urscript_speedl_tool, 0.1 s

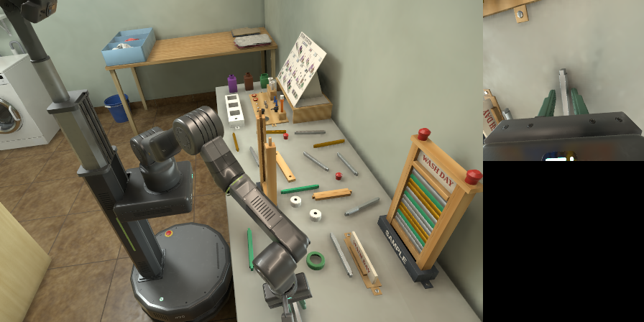R 76 794 354, 25 97 3, -96 26 -11, 30. Base. Camera 814, -6 62 78, 100 9 0

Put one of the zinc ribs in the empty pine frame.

speedl(in_tool([-0.005, 0.005, 0.001, 0.00, 0.00, 0.00]), a=5)
rq_move(254)
set_base([0.000, 0.000, 0.00])
